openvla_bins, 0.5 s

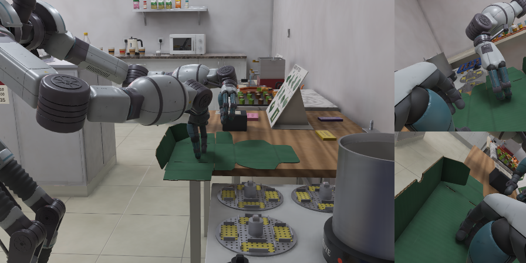R 5 70 1423, 7 97 25, 13 -26 96, 42, tips 20 27 153, 29 91 154, 6 88 154. L 112 -53 1587, -10 97 -23, -17 21 96, 35, tips 23 -35 152, 30 -90 155, 6 -90 155. Base. Camera 492, -1 -97 -25

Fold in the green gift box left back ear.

128 128 128 128 128 128 58 128 128 128 128 128 128 128 128 128 129 167 149 104 128 130 92 127 135 129 128 128 128 128 128 128 128 128 128
